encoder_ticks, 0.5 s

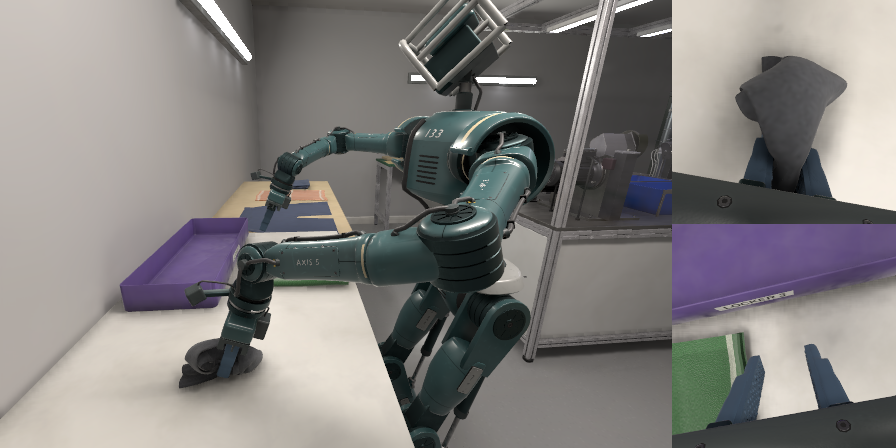R joints 92 49 -103 105 66 -66 63, 535 -217 962, 41 0 -91, 0 -100 0, 40. L joints 71 52 -89 87 66 -59 40, 561 297 866, 34 -2 -94, -3 -100 1, 16. Torso joints 432. Base. Camera 433 793 1276, -12 -95 -30, -99 12 1
3093,2605,882,3242,2803,1294,2760,40,2856,2635,1036,3041,2795,1371,2507,16,432,0,0,2048

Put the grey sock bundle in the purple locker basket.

3094,2605,882,3243,2804,1294,2760,40,2925,2659,1034,3084,2838,1309,2503,8,431,0,0,2048
